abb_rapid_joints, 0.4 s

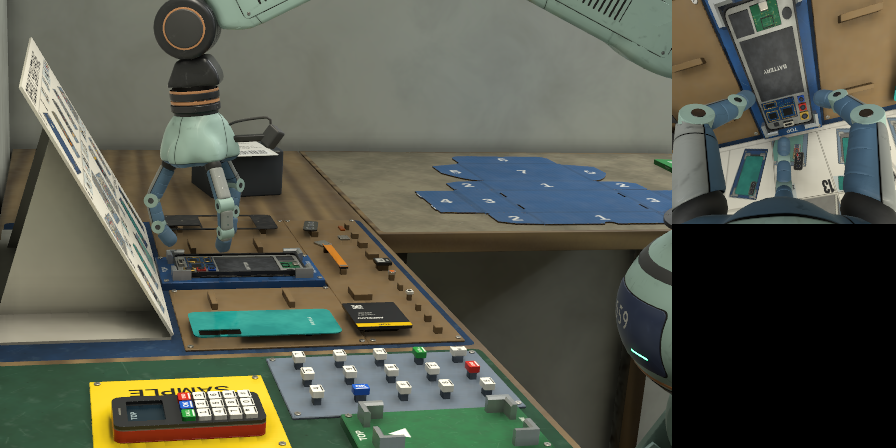R joints 6 50 61 3 68 -60, 599 -60 53, -11 4 -99, 61 79 -4, 75, tips 0 -45 147, 40 23 147, -40 23 146. Torso joints 274. Base. Camera 622 1274 435, -13 -96 -26, -99 12 6
MoveAbsJ [6.2,49.6,61.3,2.7,68.0,-59.6], vmax, fine, tool0;
g_MoveTo 74.8;
Set_thumb [0.0,-44.8,146.6];
Set_index [39.5,22.8,146.8];
Set_middle [-39.7,22.8,146.2];
Set_torso [273.9];
Set_base [0.0,0.0,0.0];

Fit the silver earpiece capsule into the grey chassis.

MoveAbsJ [4.9,50.6,59.7,-1.4,72.0,-70.7], vmax, fine, tool0;
g_MoveTo 75.5;
Set_thumb [0.0,-45.8,146.8];
Set_index [39.3,22.4,146.8];
Set_middle [-39.7,22.7,146.3];
